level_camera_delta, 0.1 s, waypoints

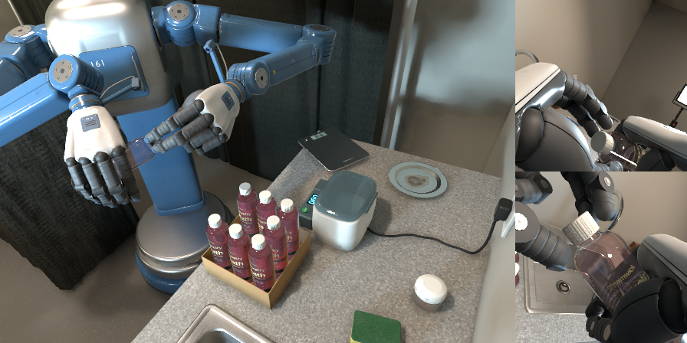R -321 470 517, 12 96 -25, 38 -28 -88, 0, tips 22 57 175, 30 71 177, 7 66 176, -17 70 173, -39 72 154. L -246 372 580, -87 32 -37, -27 31 91, 44, tips 21 -34 176, 34 -99 178, 9 -100 178, -14 -57 94, -31 -55 85. Camera 749, -6 64 76, 100 10 0

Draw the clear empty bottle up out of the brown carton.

R499499500t503518494i498485493m500496498r500500500l501498499 L503500500488504496501t500501500i500499500m500500500r500501499l500499498
